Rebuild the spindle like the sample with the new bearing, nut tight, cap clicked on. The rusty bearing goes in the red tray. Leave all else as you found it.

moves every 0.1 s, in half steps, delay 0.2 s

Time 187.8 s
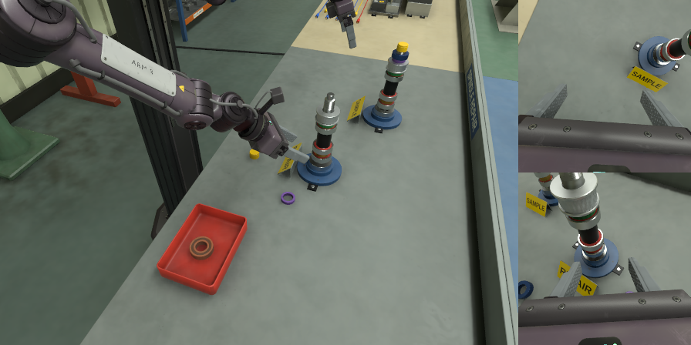C545 R520639402574564520527500404062e427540354 L568619514534594501502500400110e466583529

R478548460500510500500
R485530473498506500500
R493514487498504500500
R498504499
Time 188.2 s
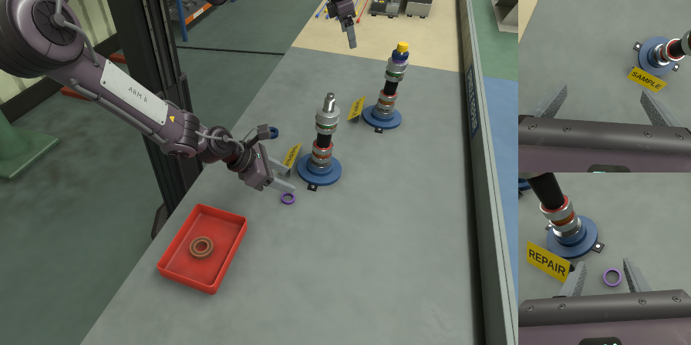C545 R514652392575564514518501402055e426546357 L568619514534594501502500400110e466583529

hold
hold
hold
hold
R499496502
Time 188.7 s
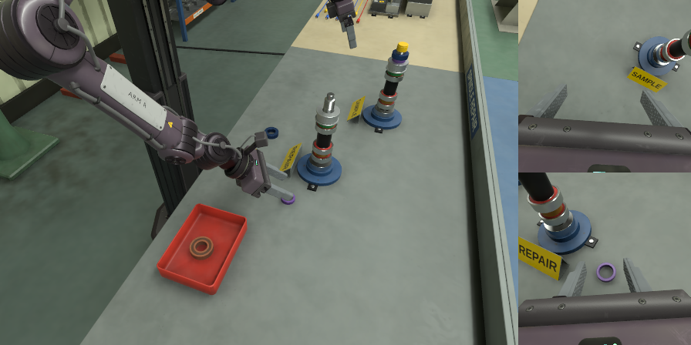C545 R513655390576564512516500401055e426547358 L568619514534594501502500400110e466583529

hold
hold
hold
R507520502
R513540503
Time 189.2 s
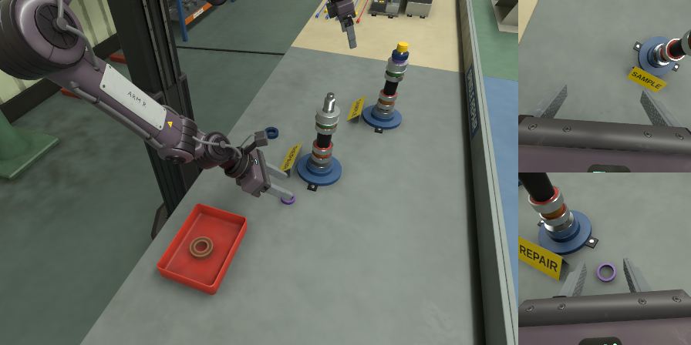C545 R513654390576564512516500401055e426547357 L568619514534594501502500400110e466583529

R509540504e530530519
R504530501500500500460
R500518502500500500460
R499506502500500500460
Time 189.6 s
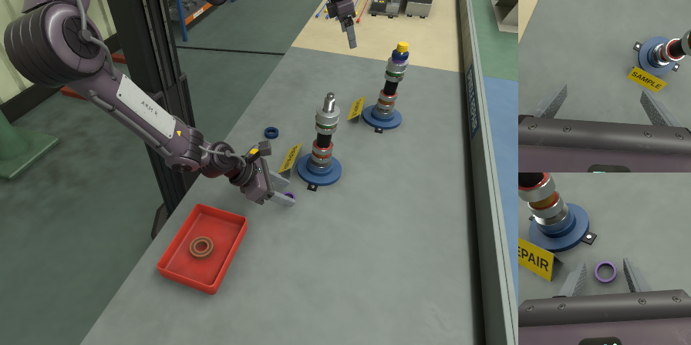C545 R515662390576564512516500401055e430552360 L568619514534594501502500400110e466583529

hold
R498500500500500500460
R500500502500500500490
R500500502500500500490
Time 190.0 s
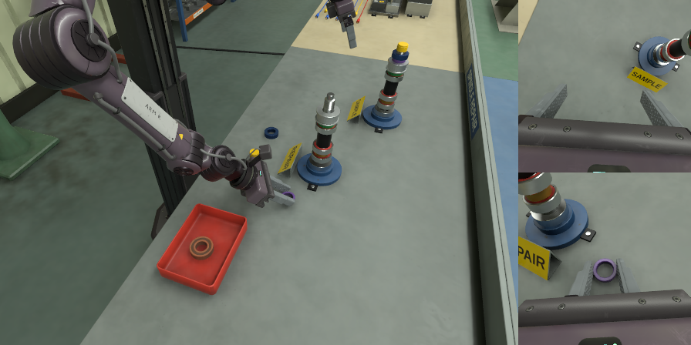C545 R515664390576564512516500401034e431553362 L568619514534594501502500400110e466583529

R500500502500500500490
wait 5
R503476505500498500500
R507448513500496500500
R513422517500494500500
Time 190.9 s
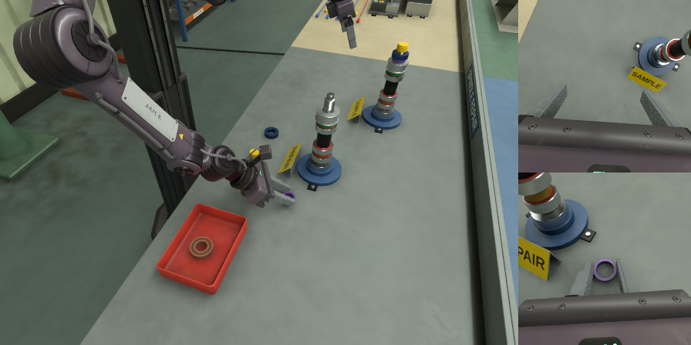C545 R515663390575564512516500401034e431553362 L568619514534594501502500400110e466583529

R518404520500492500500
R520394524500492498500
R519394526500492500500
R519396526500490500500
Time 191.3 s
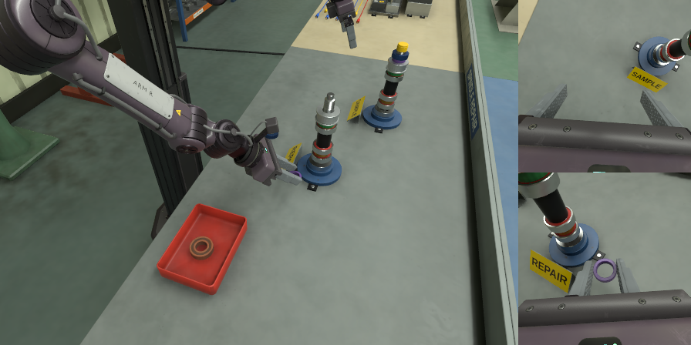C545 R519645393575564516521500402034e428544356 L568619514534594501502500400110e466583529

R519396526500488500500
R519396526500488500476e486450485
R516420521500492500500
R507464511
